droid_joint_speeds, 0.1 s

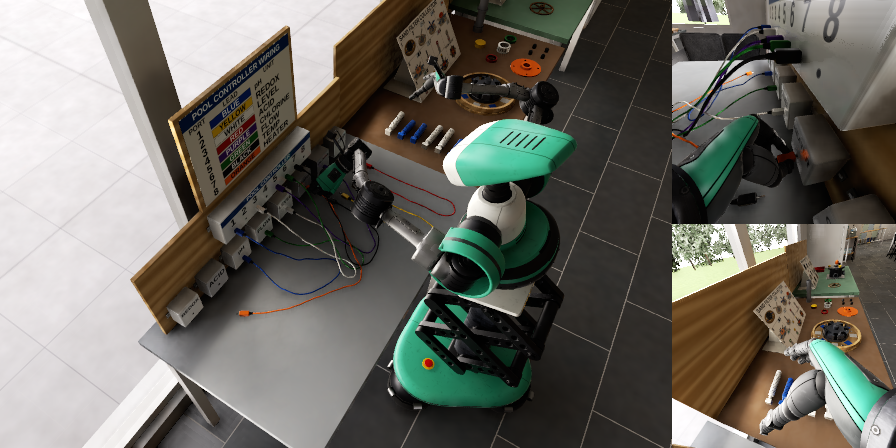R joints 149 86 -111 133 -128 103 -42, 493 -399 264, 70 1 -71, 0 -100 0, 96, tips 15 -12 123, 21 106 124, 4 106 125, -13 107 122, -28 104 102. L joints 115 -3 -119 64 -111 96 -6, 666 43 67, 62 7 -79, 10 -100 -1, 0, tips 15 -37 123, 16 -59 125, 7 -45 63, -10 -43 56, -22 -42 52. Torso joints 160. Base. Camera -14 975 1353, 32 -52 -79, -85 -52 0

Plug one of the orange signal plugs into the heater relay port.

[0.02, -0.01, 0.02, -0.03, 0.02, 0.01, -0.02, 0.00, 0.000, 0.000, 0.000, 0.000, 0.000, 0.000, 0.000, 0.000, 0.000, 0.000, 0.000, 0.000, 0.000, 0.000, 0.000, -0.12, -0.13, 0.15, -0.36, -0.05, 0.13, -0.17, 1.00, 0.000, 0.000, 0.000, 0.002, -0.010, 0.008, 0.000, 0.000, 0.000, 0.000, 0.000, 0.000, 0.000, 0.000, 0.000, -0.012, -0.003, 0.001, 0.01]
